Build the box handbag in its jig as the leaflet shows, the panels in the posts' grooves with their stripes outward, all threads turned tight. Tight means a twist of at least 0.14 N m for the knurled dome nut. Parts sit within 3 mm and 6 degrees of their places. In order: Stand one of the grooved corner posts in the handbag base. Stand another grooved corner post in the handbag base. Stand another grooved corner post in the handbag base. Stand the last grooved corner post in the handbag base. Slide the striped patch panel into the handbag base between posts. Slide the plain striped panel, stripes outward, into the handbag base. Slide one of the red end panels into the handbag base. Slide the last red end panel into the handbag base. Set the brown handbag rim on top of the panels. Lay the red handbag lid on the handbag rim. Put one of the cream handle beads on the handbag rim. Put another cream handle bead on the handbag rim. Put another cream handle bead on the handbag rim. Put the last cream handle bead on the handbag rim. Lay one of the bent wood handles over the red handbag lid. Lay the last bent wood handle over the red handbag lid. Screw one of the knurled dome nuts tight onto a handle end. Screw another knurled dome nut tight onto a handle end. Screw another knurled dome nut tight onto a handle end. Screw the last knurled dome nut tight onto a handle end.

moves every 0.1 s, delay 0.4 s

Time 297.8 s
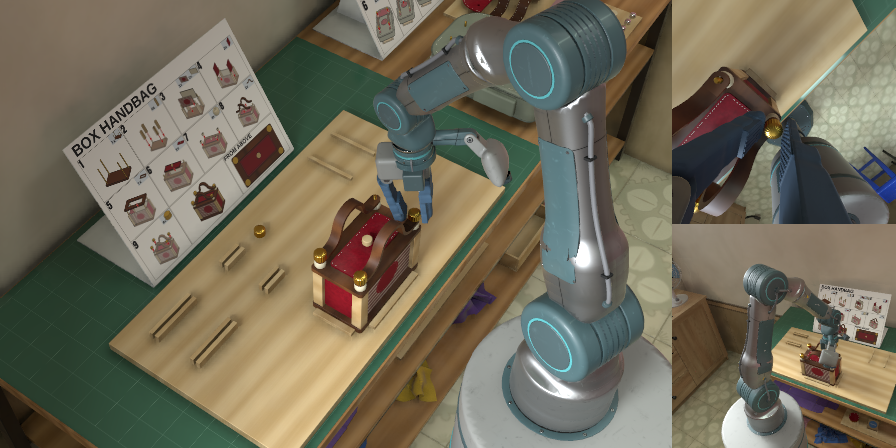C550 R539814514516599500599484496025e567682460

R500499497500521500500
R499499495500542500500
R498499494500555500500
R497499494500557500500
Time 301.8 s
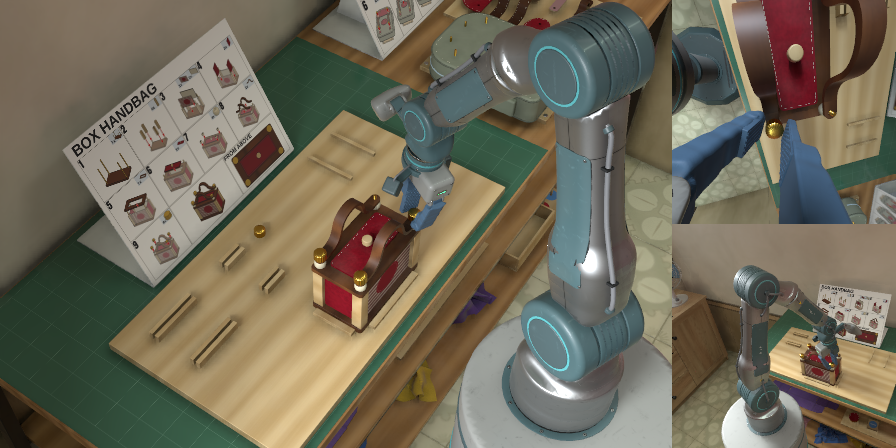C550 R534813517490599513441483579025e574679454

R499499492500441501500
R501499492500440500500
R503499492500440500500
R504499493500440500500
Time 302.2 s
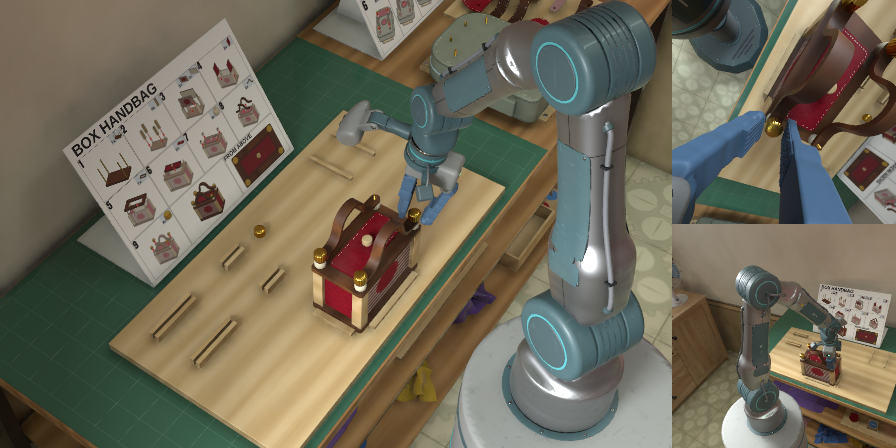C550 R532812515484599504403484516025e574679456

R505499494500441500500
R506499495500441499500
R507499496500441499500
R508499497500440499500
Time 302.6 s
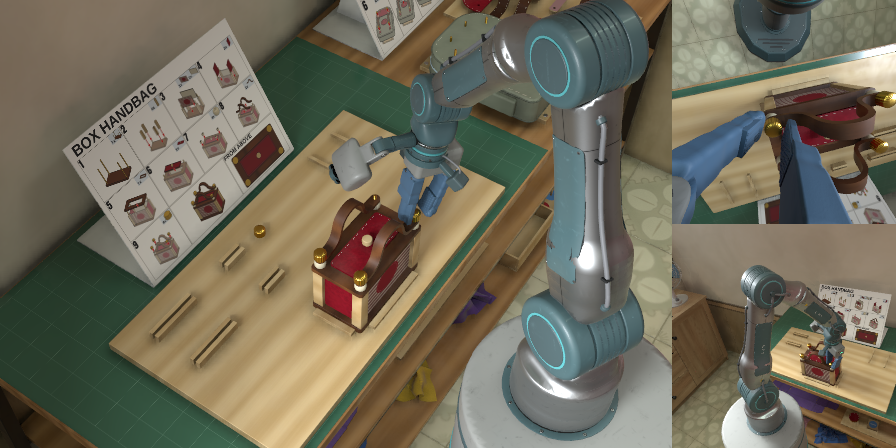C550 R533812512487599491423484439025e573680459

R508499499500441499500
R508500501500441499500
R507500502500441499500
R506499503500441499500
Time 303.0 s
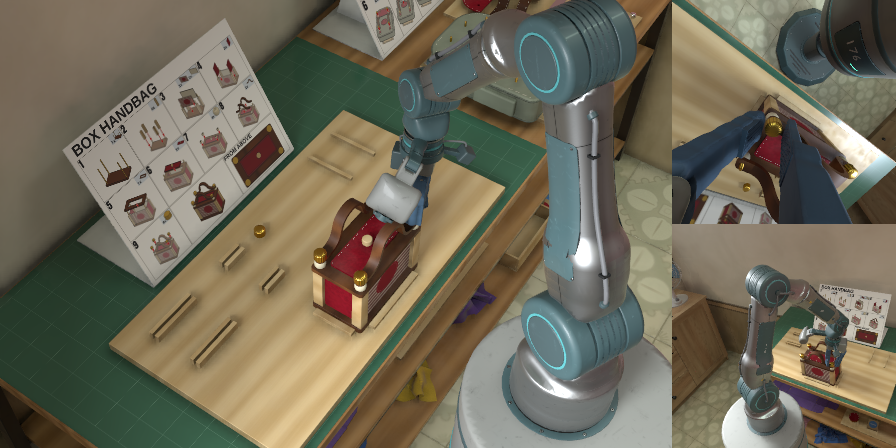C550 R535812511498599485493485401025e570681462

R505499504501441499500
R504500505501441499500
R502502505500446499500
R500503504500460499500
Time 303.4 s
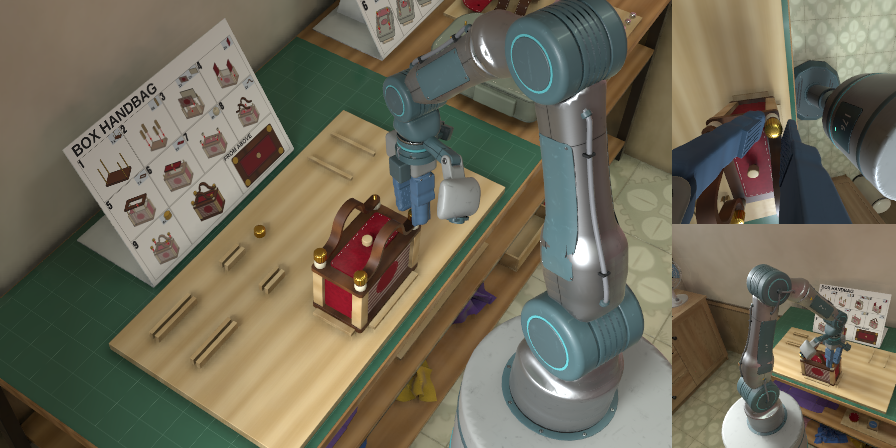C550 R538813512510599489568485428025e568682462

R499503502500477500475
R500501500501490500500
hold
hold
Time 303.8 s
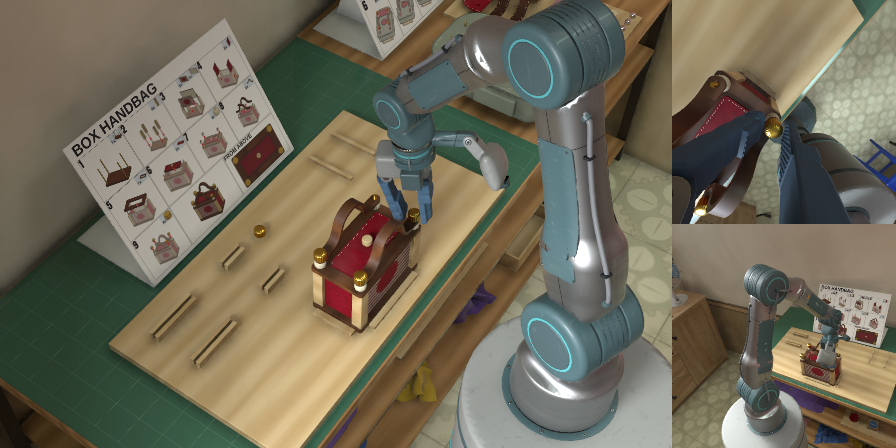C550 R539814514516599499598484492025e567682461

R500499498500509501500
R500499496500529501500
R499499494500548501500
R498499494500557500500
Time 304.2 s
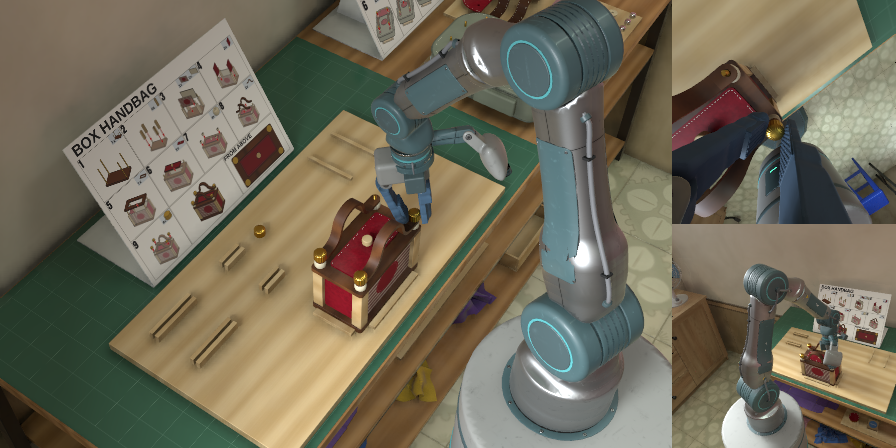C550 R539814514516599501599484501020e567682460

R497499495500558501500
R496499495500558501500
R495499496500557501500
R495499497500557501500
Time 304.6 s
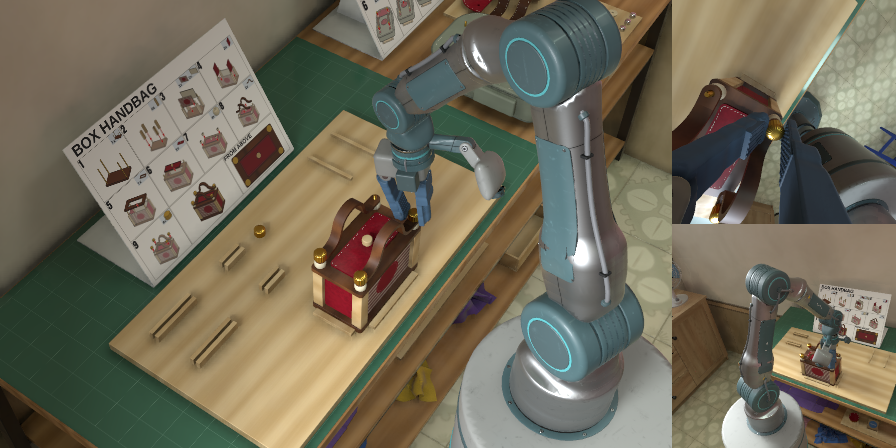C550 R538814513514599493584485448020e567682463

R495499499500557501500
R494499500500558501500
R495499501500558501500
R495499502500557501500
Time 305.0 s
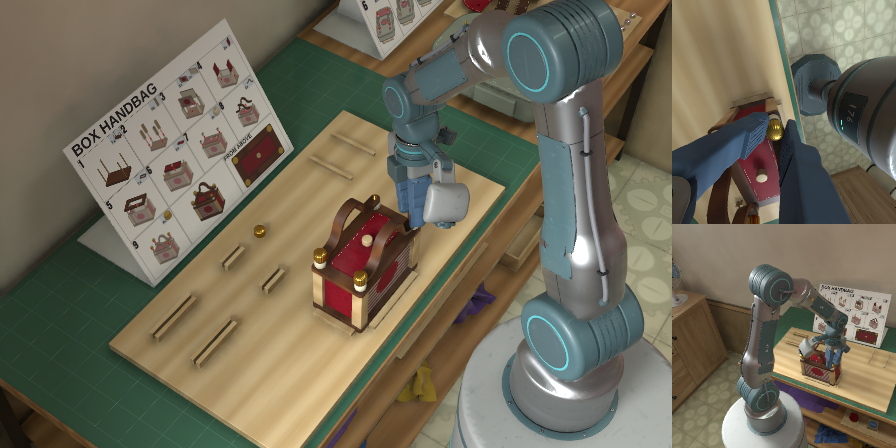C550 R536814511504599485521485403020e568682464

R496498503500557500500
R497499504500557500500
R498499504500558501500
R499498505501558501500
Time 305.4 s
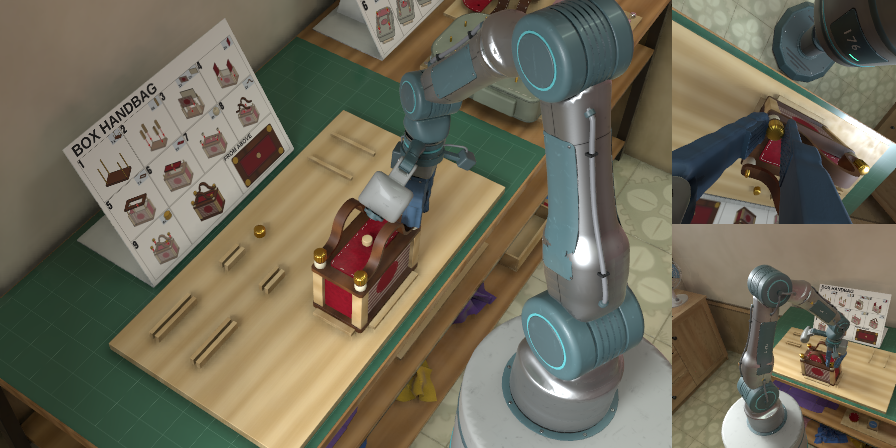C550 R534814512491599487445484418020e571681462

R500498505500557500500
R501499505500557500500
R503499505500556500500
R503499504501554500500
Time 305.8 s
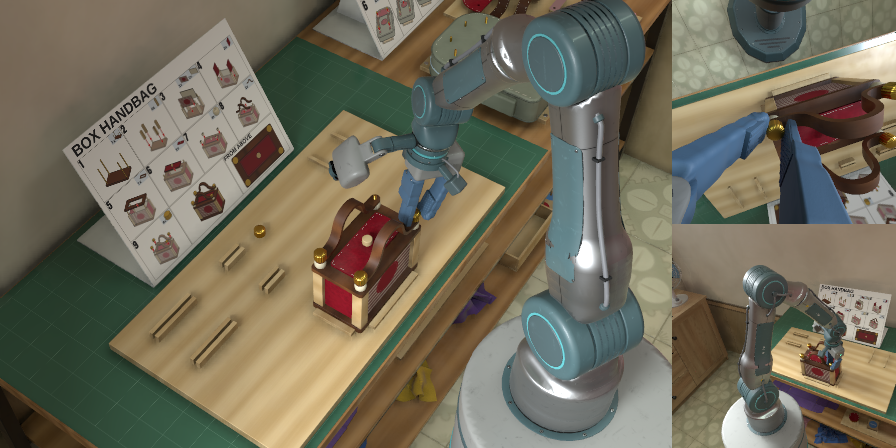C550 R533814514484599498403484483020e573680459

R504499503501551500500
R505499502500550500500
R505499502500550501500
R504499501500537500500
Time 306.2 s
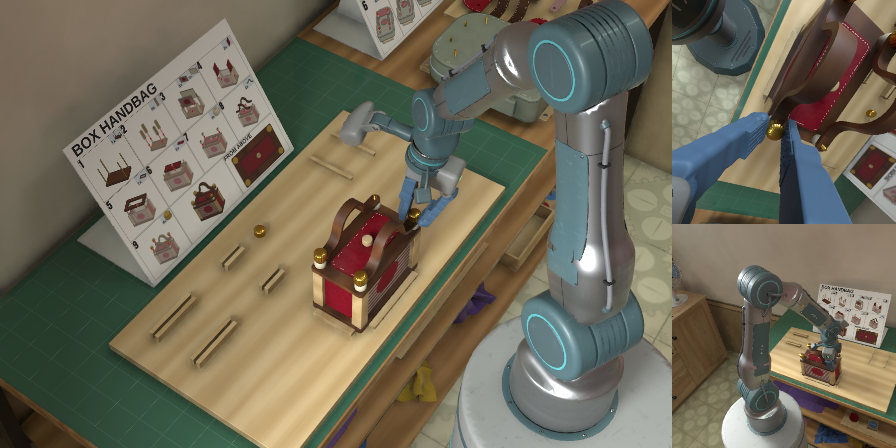C550 R533814516486599510419483556020e574679456

hold
R501499499500504500500
hold
hold
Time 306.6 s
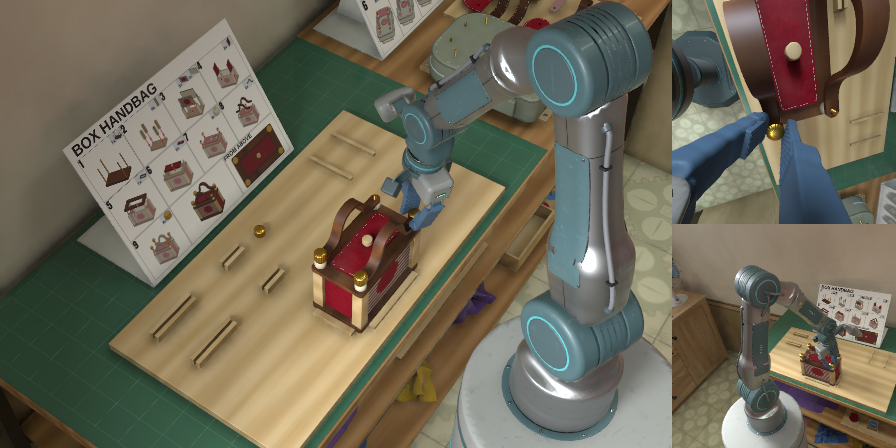C550 R535814517494599516469483594020e573679454

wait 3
R500499498
hold
hold
R500499498500500500510
R500499498500500500505
hold
hold
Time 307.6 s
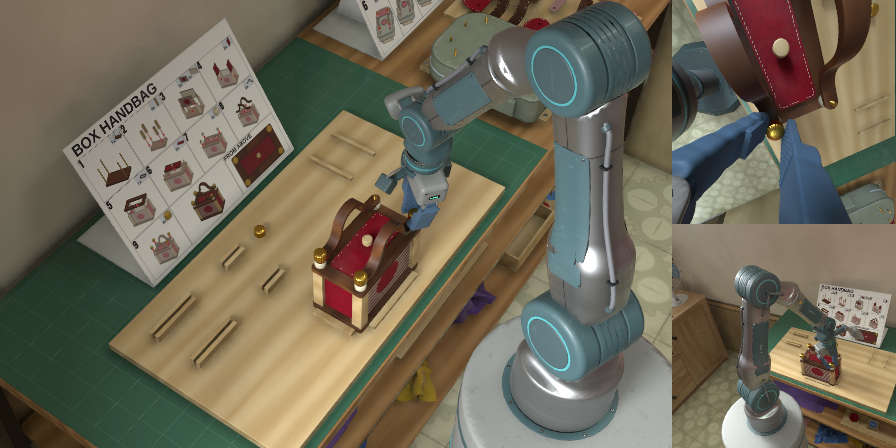C550 R535814517495599516473483595020e573679454

hold
hold
R500499498500498500500
R499497499500491500500
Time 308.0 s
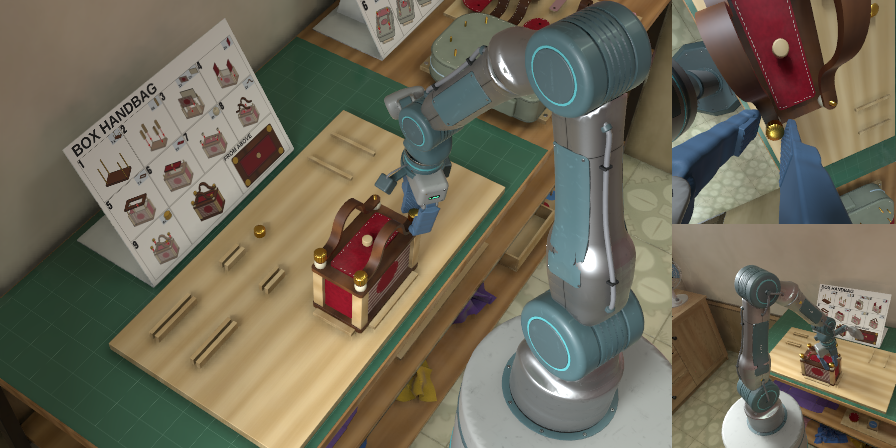C550 R535814517495599516473483595026e573679454

R498496499500480500500
R497495498500465500500
R496496497500454500500
R496497495500448500500
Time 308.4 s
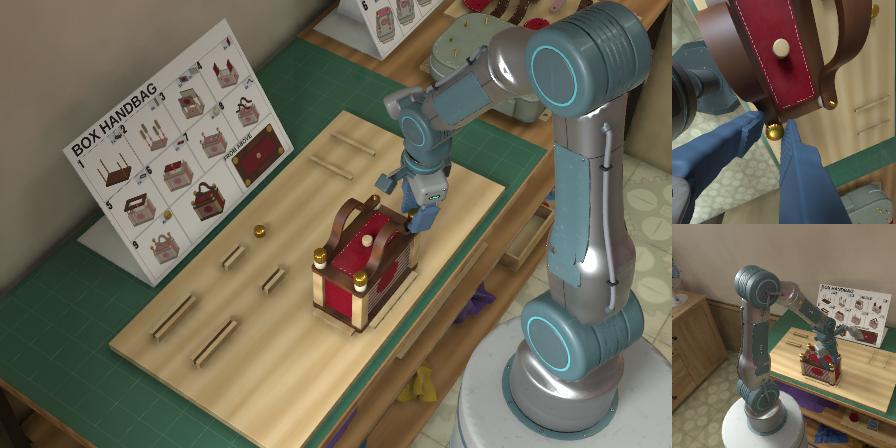C550 R535814517494599516468483593025e573679454

R496498494500447500500
R498499493500445500500
R499499492500442500500
R500499492500440501500
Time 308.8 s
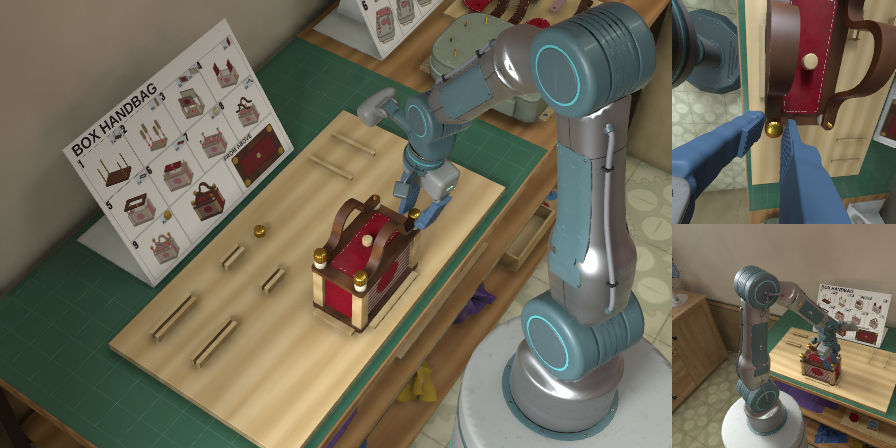C550 R533813516487599511422483561025e574679454

R501498493500440501500
R503499493500440500500
R505499493500441499500
R506499493500441499500
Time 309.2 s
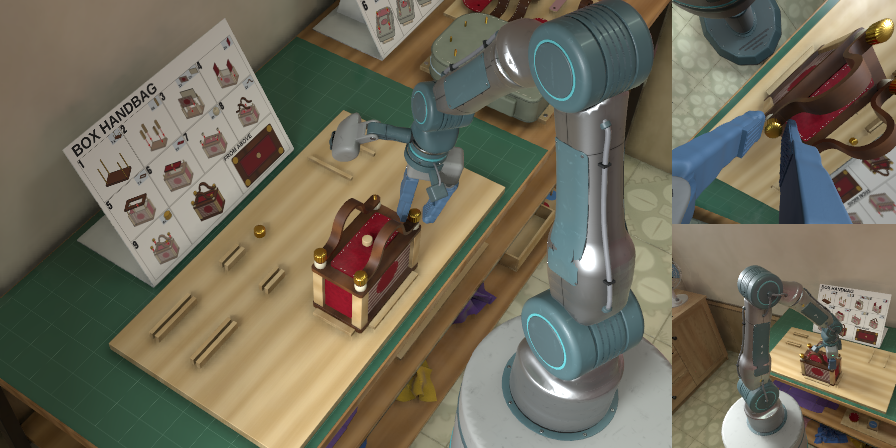C550 R532813514484599499402484487025e574680457

R506499495499441499500
R507500497499440499500
R508500498500440500500
R508499499500441500500
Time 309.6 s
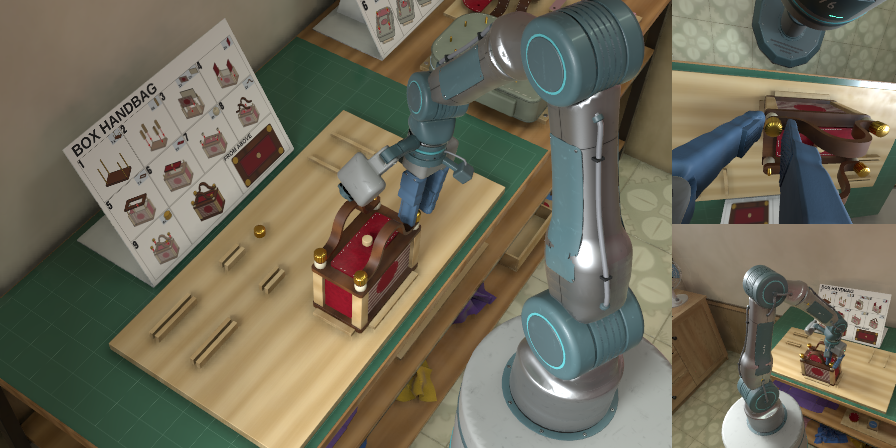C550 R534813511490599488443485419025e572681461

R507499500500441499500
R506499503500441499500
R506499504501441499500
R505499505501441499500
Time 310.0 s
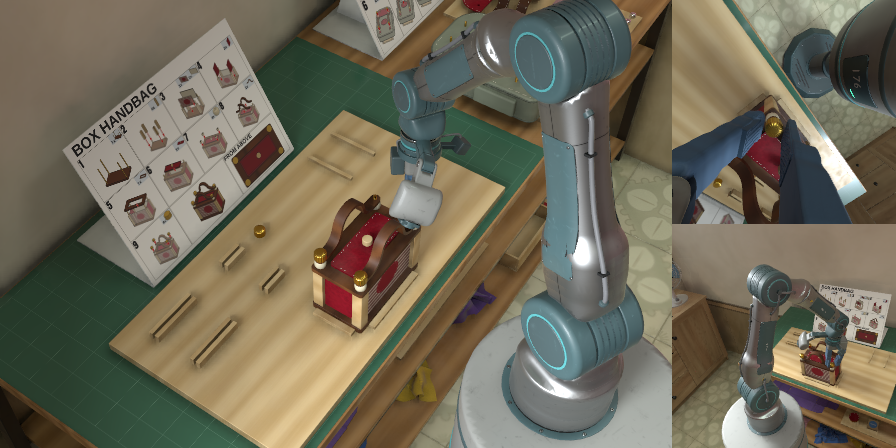C550 R536813511502599485522485404025e570682462

R504501505501441499500
R501503504500452499500
R500503503500467500475
R499502501500483500500
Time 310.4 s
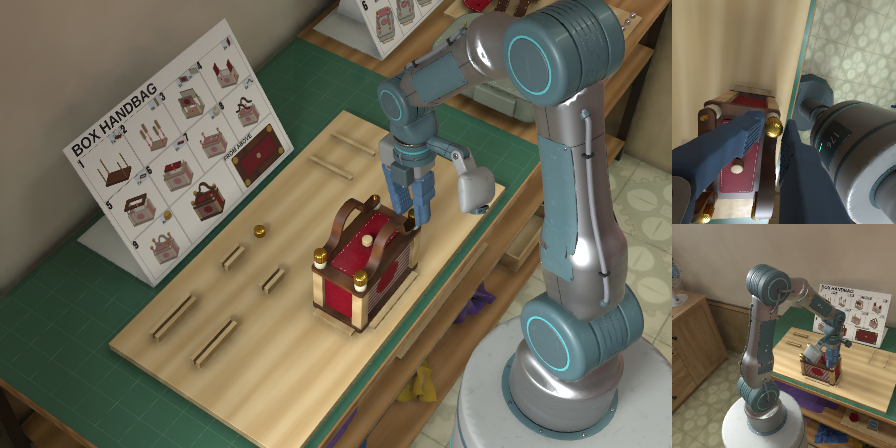C550 R539813512513599493586485451025e568682461

hold
R500500500501499500500
R500500499501501500500
R500500498500517501500
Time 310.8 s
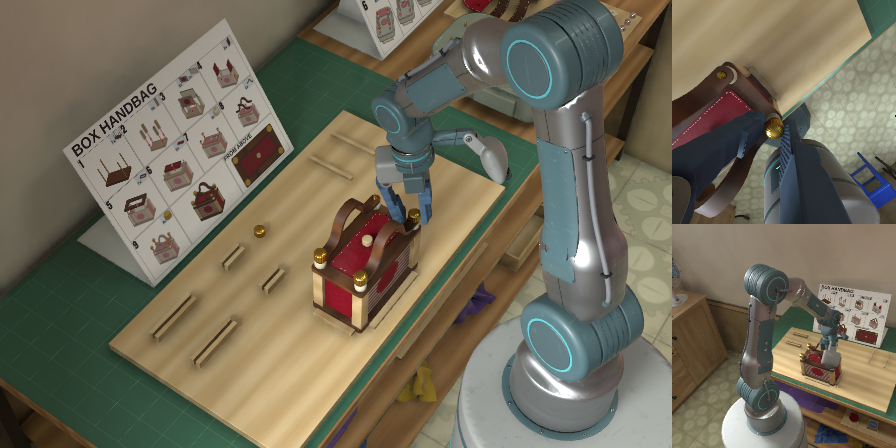C550 R539814514516599501599484500021e567682461

R499500496500539501500
R498500494500554501500
R497500494500558500500
R496500495500559501500
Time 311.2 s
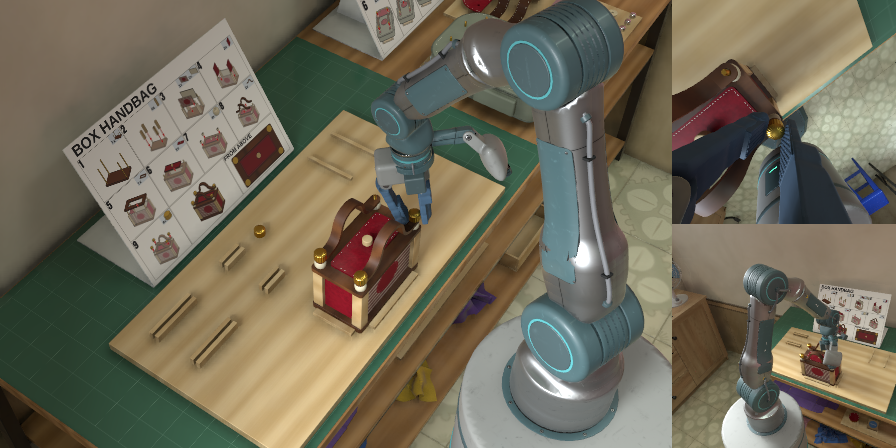C550 R539814514516599500599484495020e567682461

R496500495500560501500
R495500496500560501500
R495500497500559501500
R495500499500559501500
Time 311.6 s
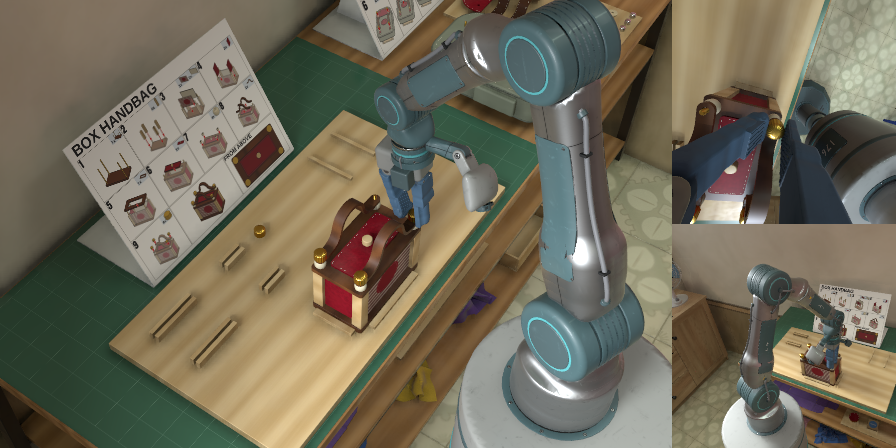C550 R538814512511599490568485428020e567682463

R495500500500559501500
R495499501500559501500
R496499501500559501500
R496499502499559501500
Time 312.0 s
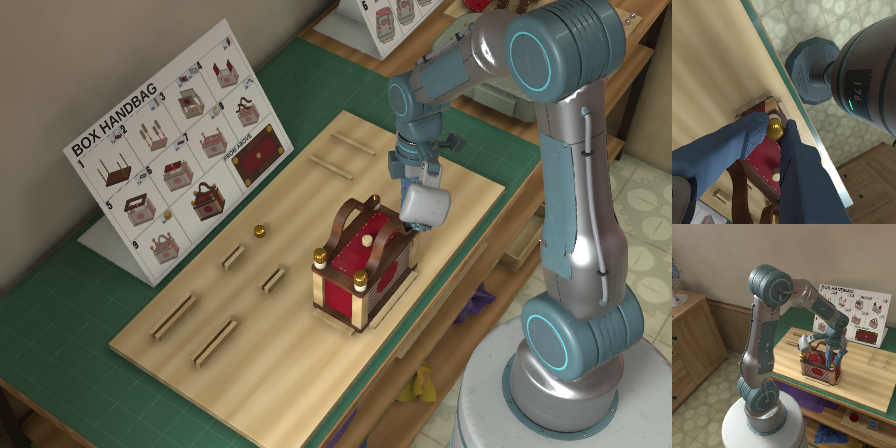C550 R535814511499599485495485401020e569682464

R497499503499559501500
R498499504500559501500
R499499504500559501500
R500500504500559501500
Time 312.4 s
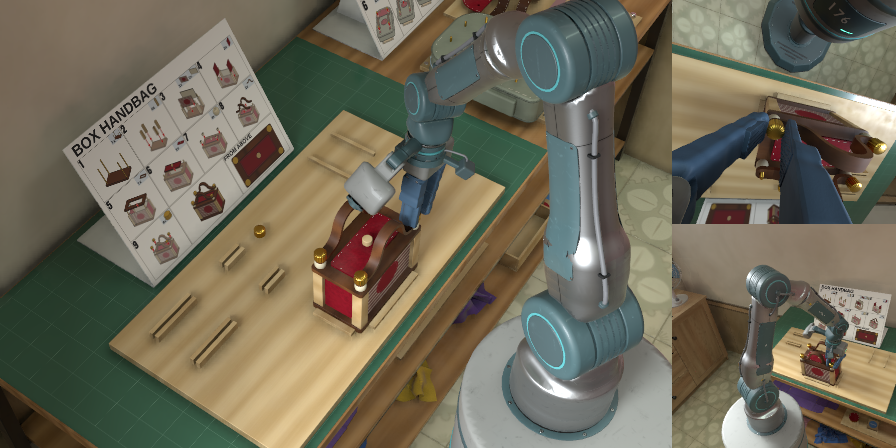C550 R533814512488599491425485435020e572681461

R502500504500559501500
R502500503500557501500
R503500502500554501500
R503500502500552501500
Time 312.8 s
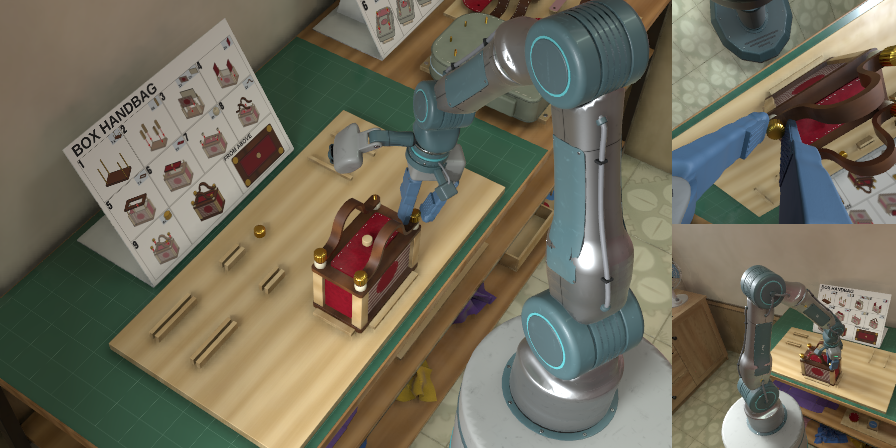C550 R533814515484599502402483509020e574680457

R504500501500551501500
R504500500500546501500
R503500499500530500500
hold
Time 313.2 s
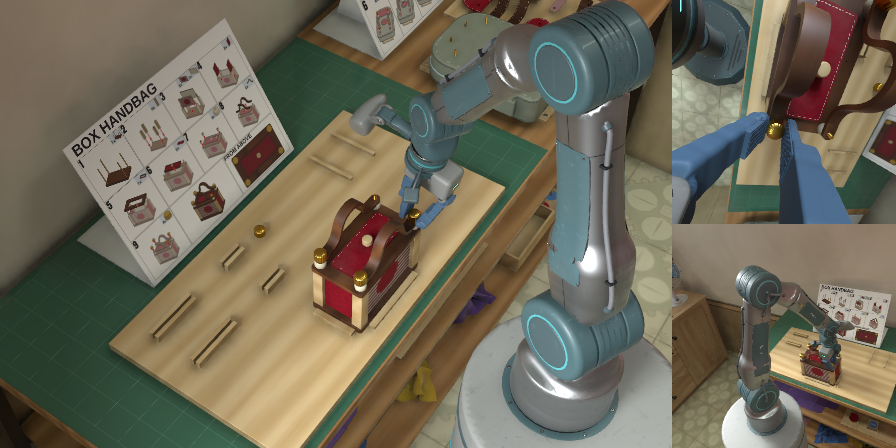C550 R534814517489599513435483574020e574679455

hold
hold
R500500498500500500510
R500500498500500500505
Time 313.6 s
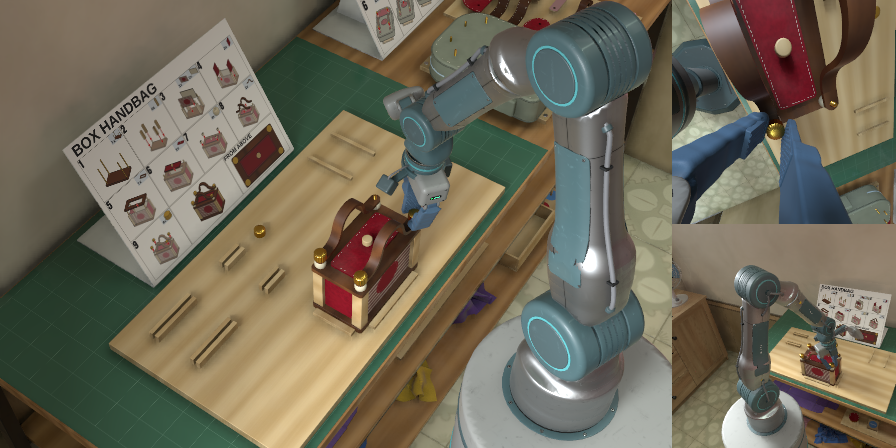C550 R535814517495598517472483594020e573679454

hold
hold
hold
hold
R500499498500499500500
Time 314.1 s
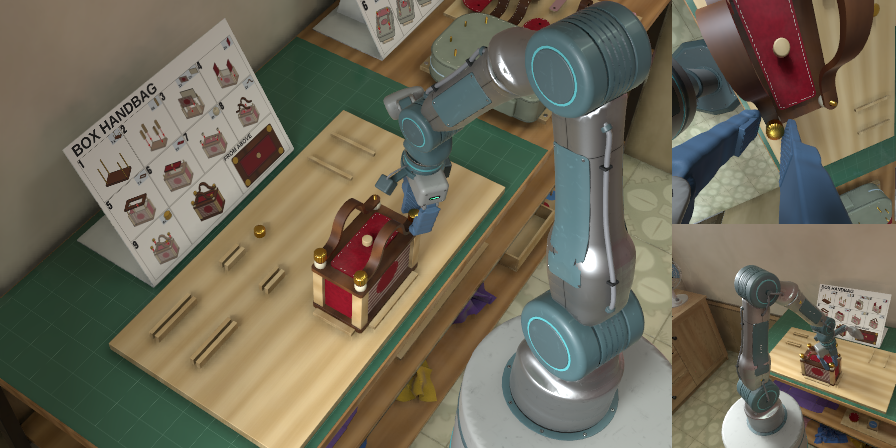C550 R535814517495598517472482594028e573679454

R499497499500492500500
R498496499500482500500
R497495498500468500500
R496496496500456500500
R496497495500449500500
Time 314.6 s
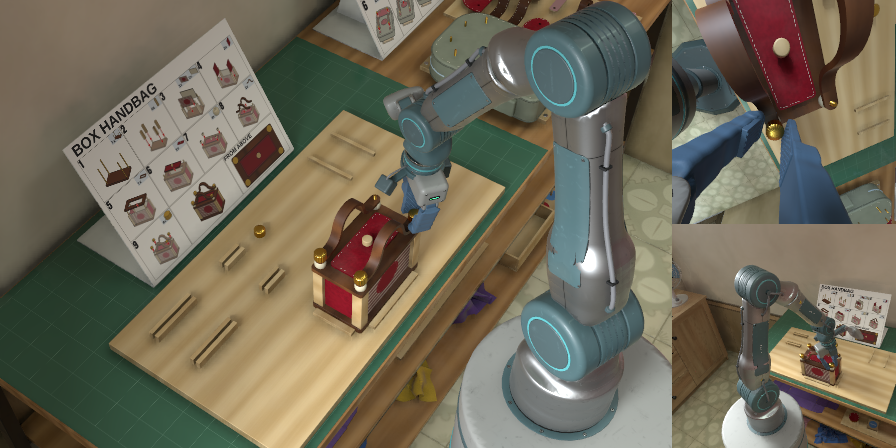C550 R535814517495598517470482594026e573679454

R496498494500446500500
R498499494499444500500
R499499493499442500500
R500499492500441500500
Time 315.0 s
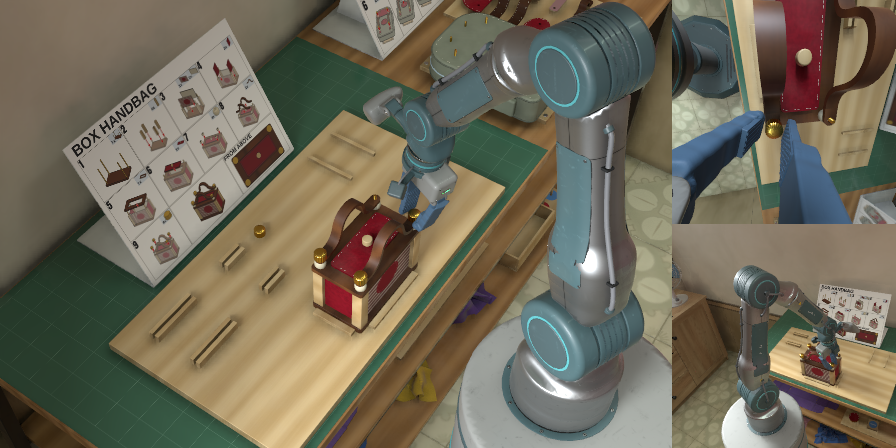C550 R533813516488598513430483569026e574679454

R501498492500441500500
R503499492500440500500
R504499493499440500500
R506499494499440500500
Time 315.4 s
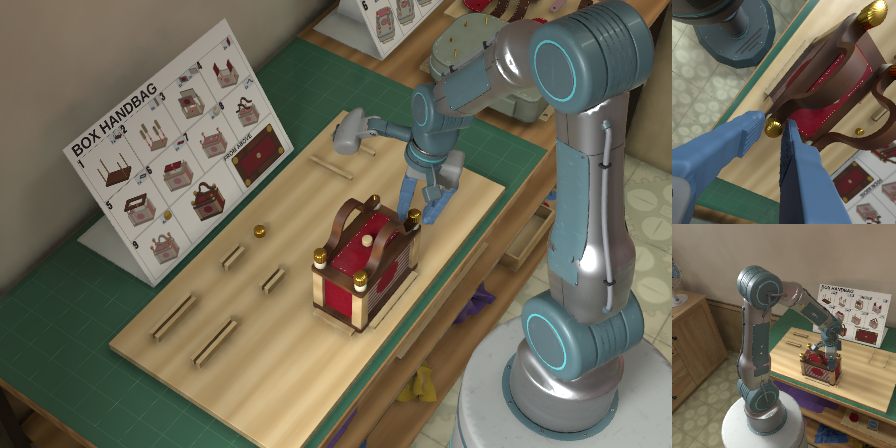C550 R532813514484599501401484500026e574680457

R507499495500441500500
R507500496500441499500
R507499498500441499500
R507499500500441499500
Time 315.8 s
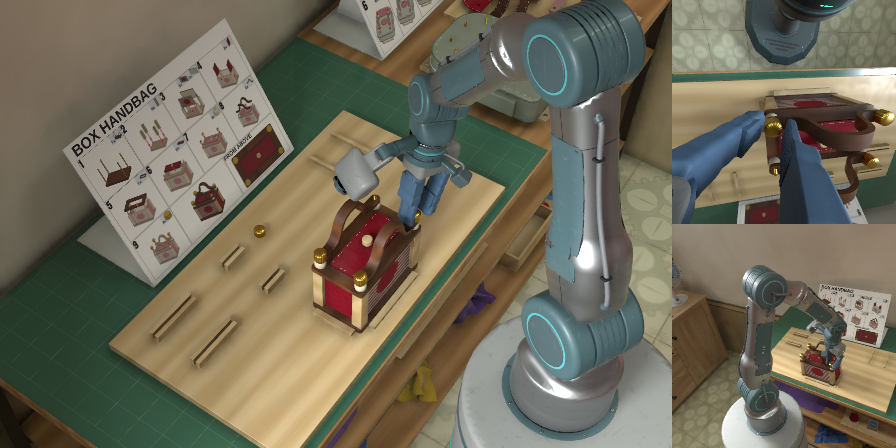C550 R533813511489599489434484427026e572681461

R508499501500441499500
R507499502500441499500
R506499504500441500500
R504500505501441500500
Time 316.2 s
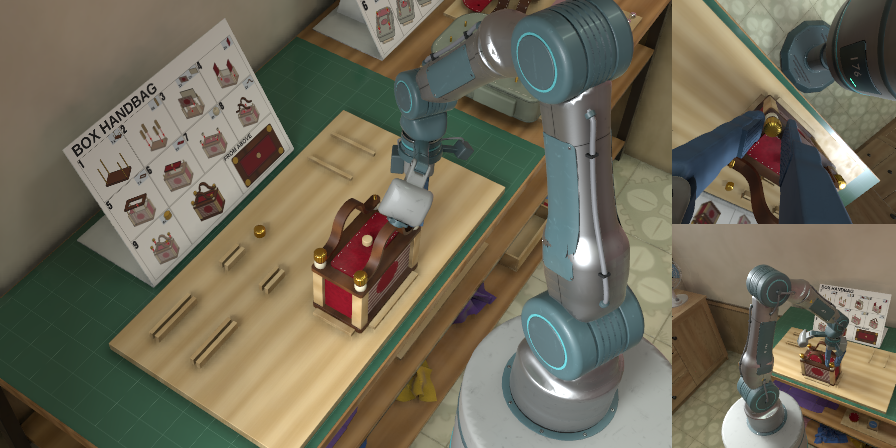C550 R536813511501599485509485402026e569682463

R504501505501441500500
R502502504501450499500
R500503503501465499474
R499502502501481499500
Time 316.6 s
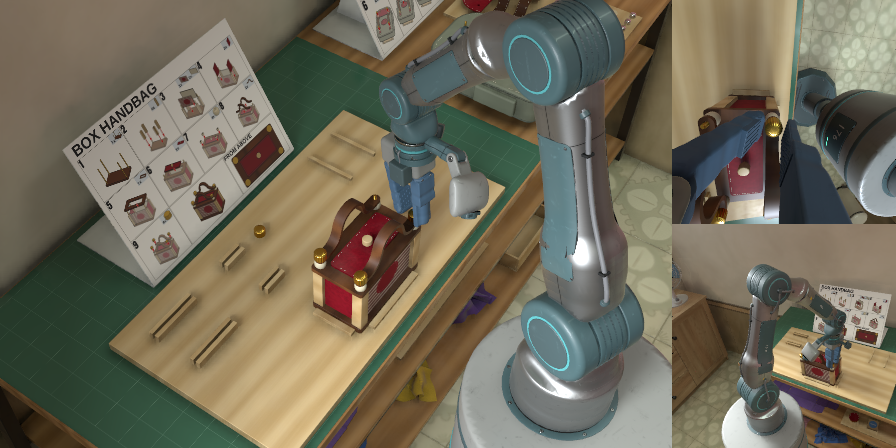C550 R538813512512599491579485441026e568682462

hold
R500500499500499500500
hold
R500500498500515501500
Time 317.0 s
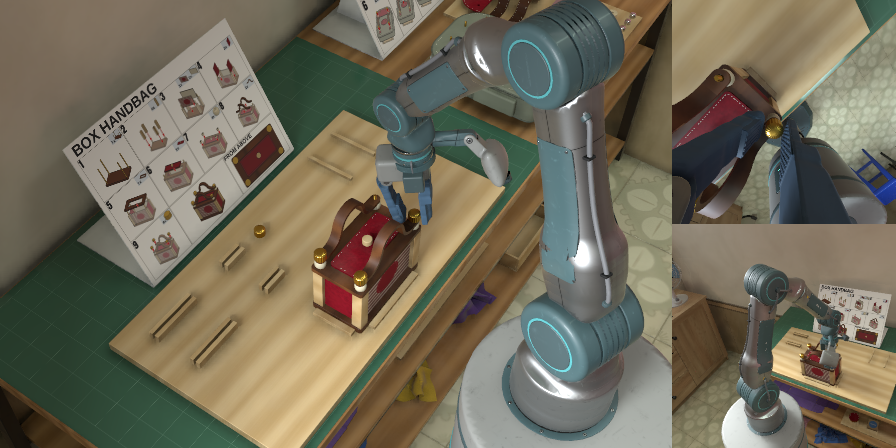C550 R539814514516599501599484498026e567682461

R499500496500536501500
R498500494500552501500
R497500494500558501500
R496499495500559501500
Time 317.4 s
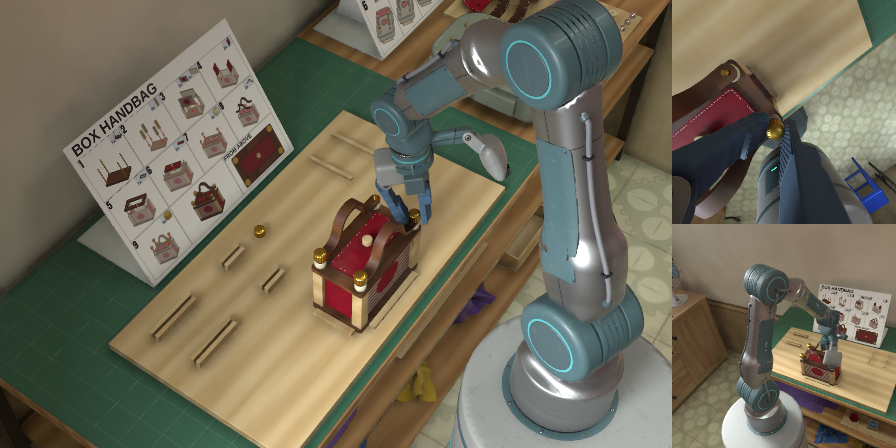C550 R539814514516599501599484500020e567682461

R496499495500559501500
R495499496500558501500
R495499497500558501500
R495499498500558501500
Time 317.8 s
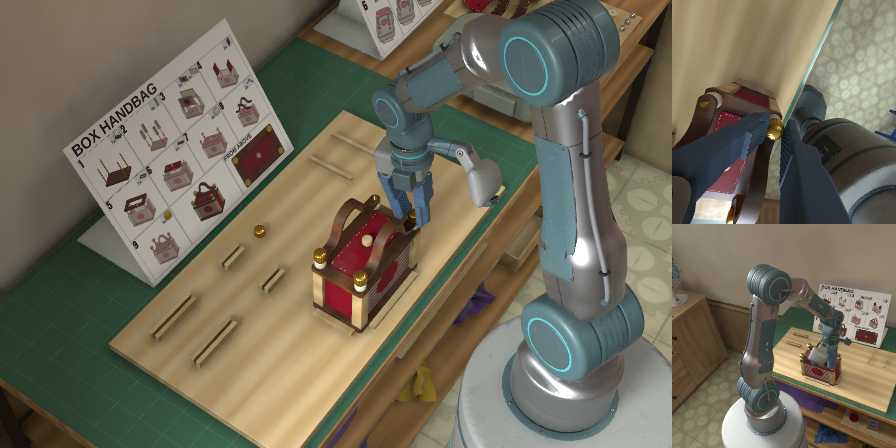C550 R538815512513599491575484436020e567683464

R495499500500558501500
R495499501500558501500
R495499502500558501500
R496499502500558500500
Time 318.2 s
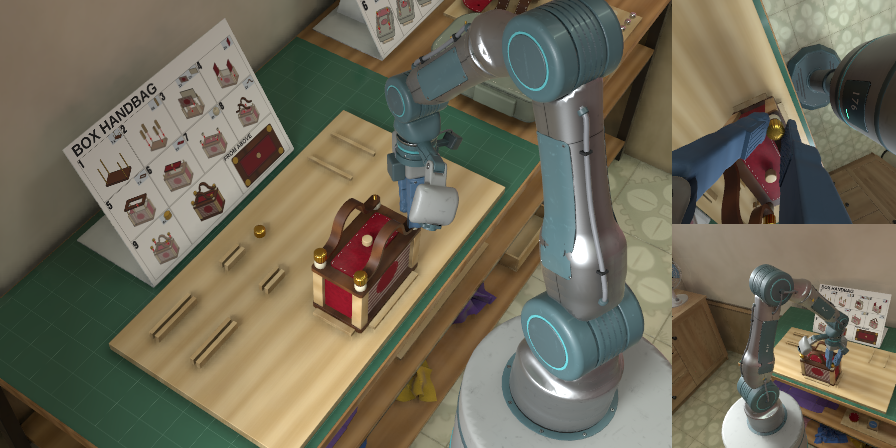C550 R536815511501599485506485401020e569682464

R497499503500557500500
R498499504500557500500
R499499504501558501500
R500499504501558500500
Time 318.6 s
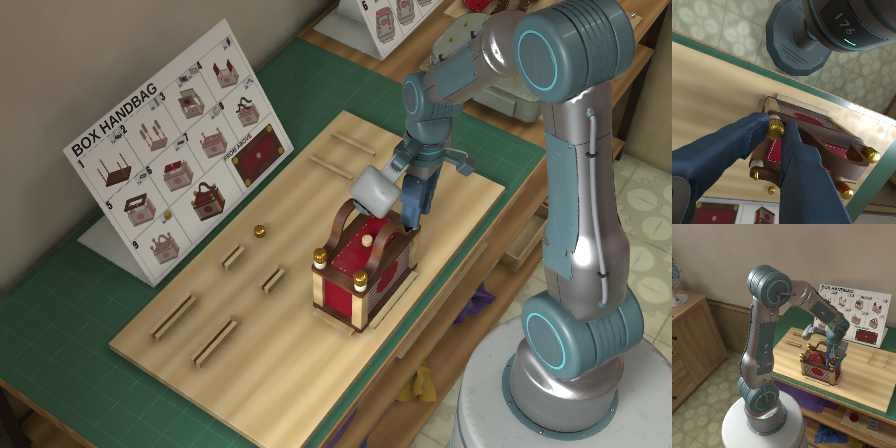C550 R534815512489599489433484428020e572681462

R501499504500557500500
R502499504500555500500
R503499503500553501500
R504499502500551500500
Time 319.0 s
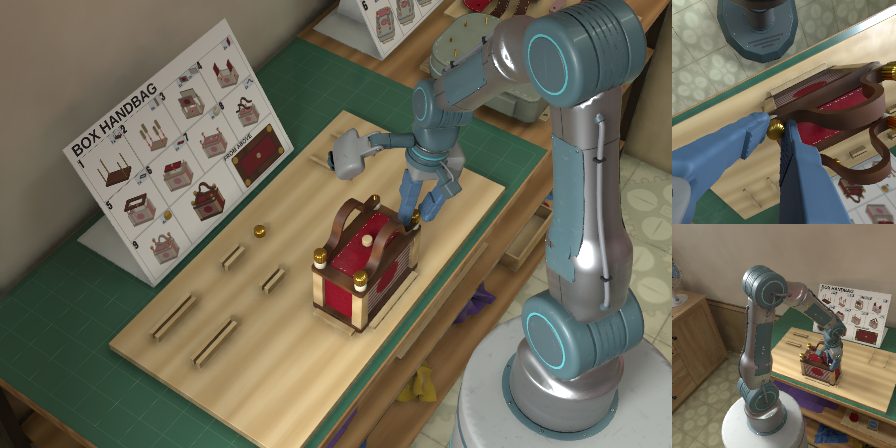C550 R533815514483599501401483499020e574680458

R504499501500550500500
R504499501500547500500
R503499500501531500500
R501499499
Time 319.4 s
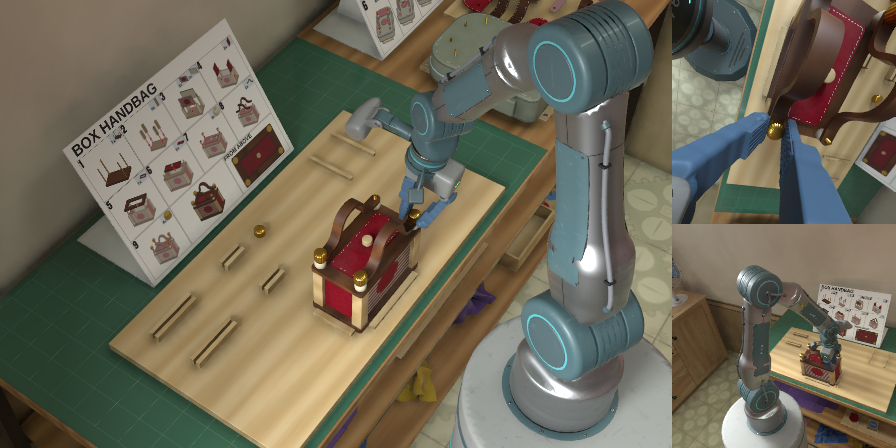C550 R534815516487599511428483567020e574679455

hold
hold
R500499499500500500510
R500499499500500500506
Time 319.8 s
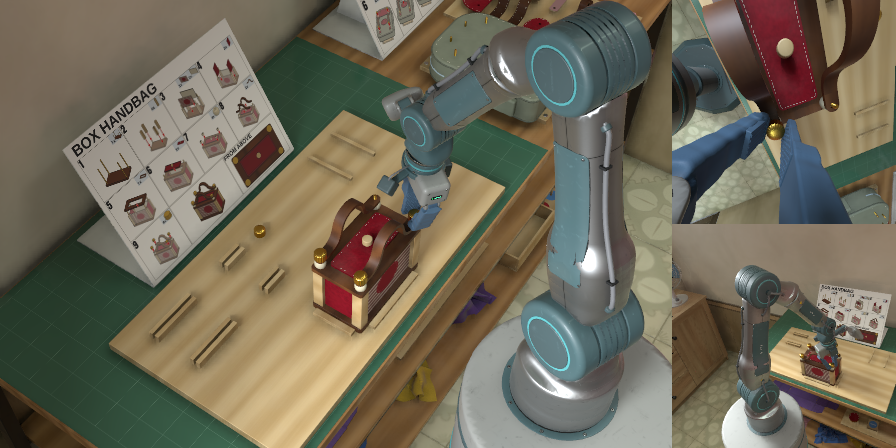C550 R535815517495598517473483595020e573679455

hold
R500499498
R500499498500498500500
R499497499500492500500
R498496499500483500500
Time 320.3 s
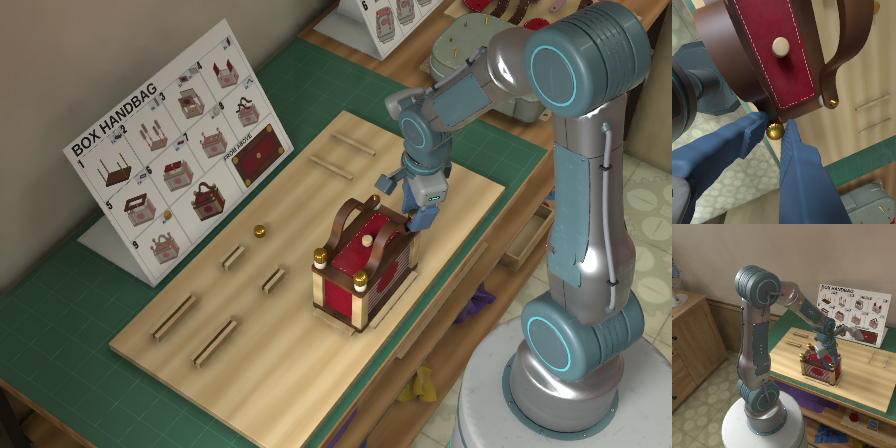C550 R535815517495598517473483595026e573679455

R497495498500468500500
R496496497500456500500
R496497496500449500500
R496498494500447500500
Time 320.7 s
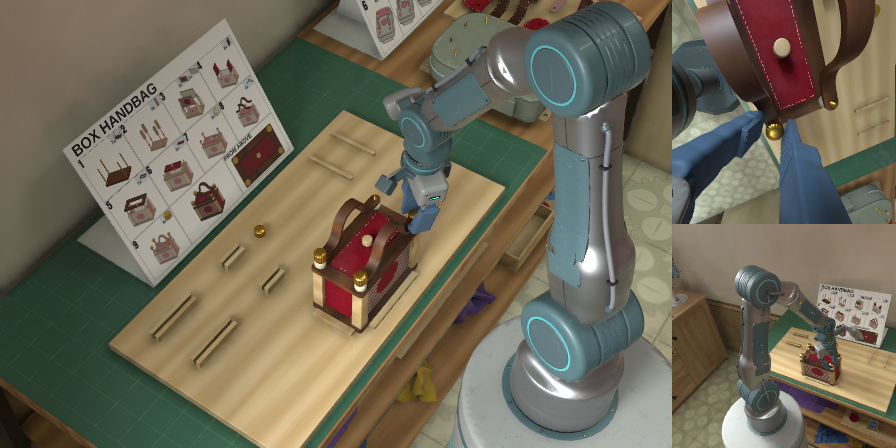C550 R534814517494599516466483593026e573679454

R497499493500445500500
R499499493500442501500
R500499492500441500500
R502498492500440500500
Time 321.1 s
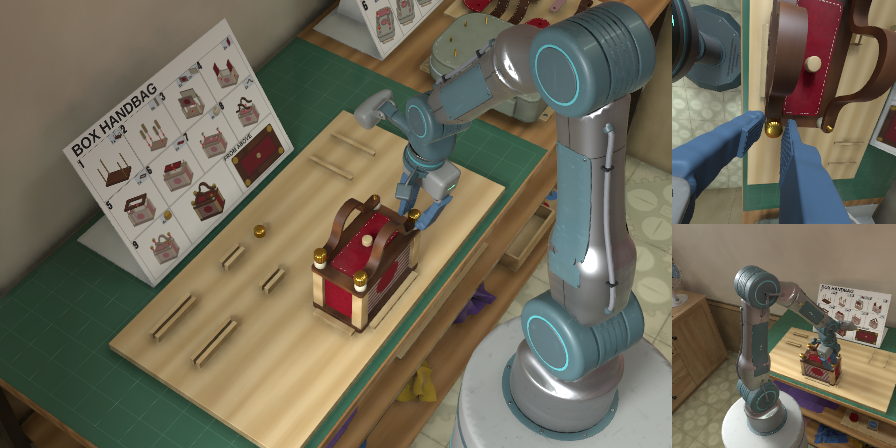C550 R533813516487599510419483557026e574679455

R503499492500440500500
R504499493499440500500
R505499494500441499500
R506499495500441499500
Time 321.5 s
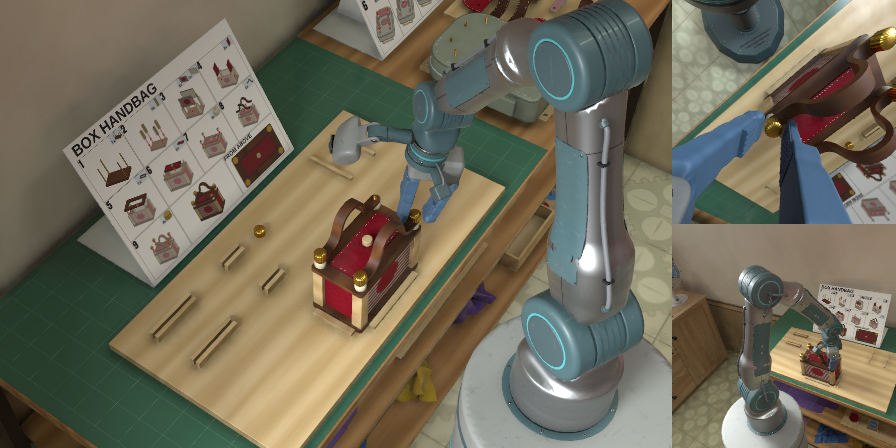C550 R532813513484599499403484482026e574680458

R507500496500441499500
R508499498499440499500
R508499499500440499500
R507499501500441499500
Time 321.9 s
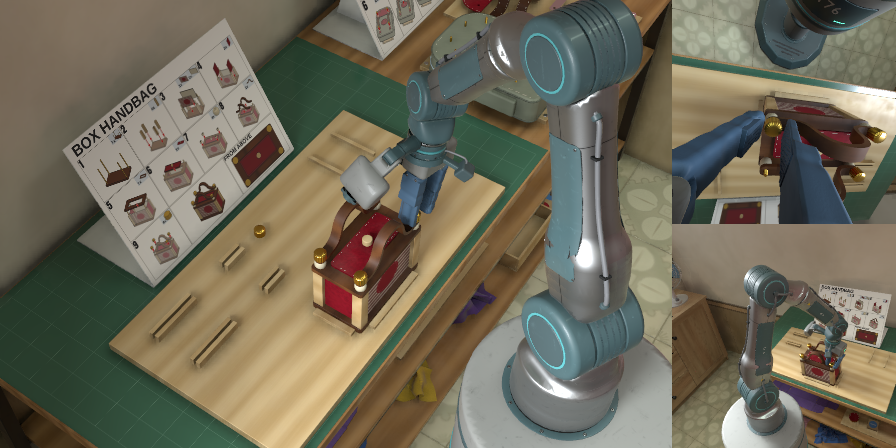C550 R534813511491599488448485416026e571681461

R507499502500441499500
R506499504500441499500
R505500504500441500500
R504501505501441500500
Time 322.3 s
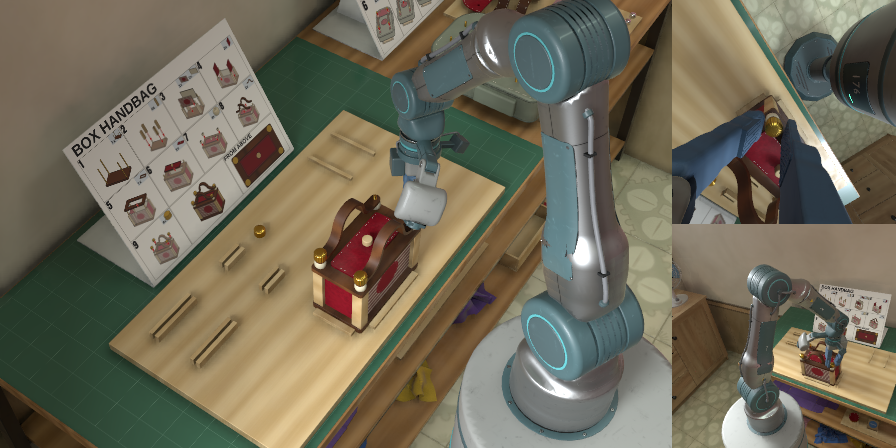C550 R537813511504599486528485405026e569682463

R502502505501449499500
R500503503501464499500
R499502502500480500474
R500500500500492500500
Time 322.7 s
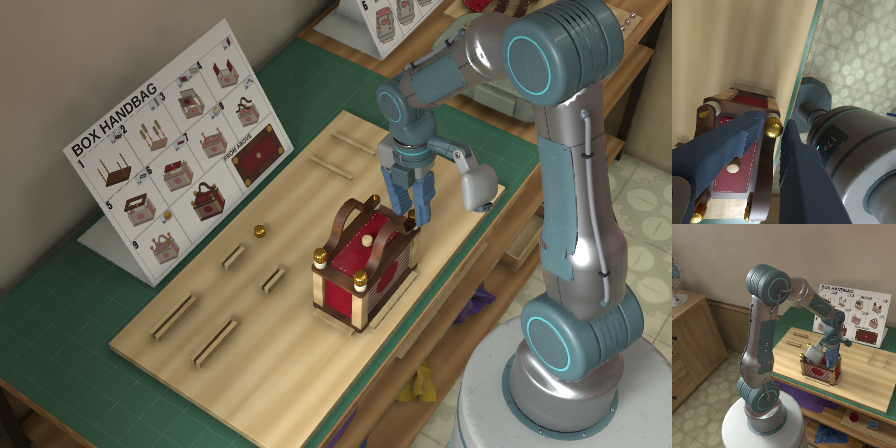C550 R539813513514599494589485456026e568682461

hold
R500499499
R500499498501513500500
R499499496501534501500
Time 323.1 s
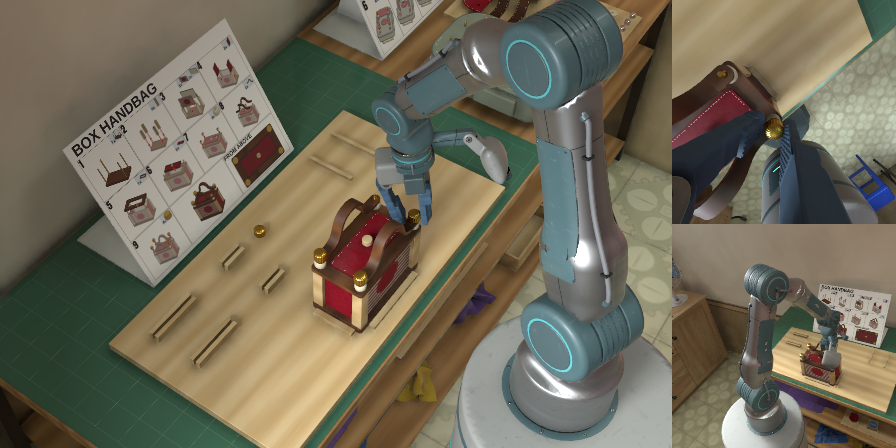C550 R539815514516599501599484501022e567682461

R498499494500551501500
R497499494500557501500
R497499495500557501500
R496499495500557501500
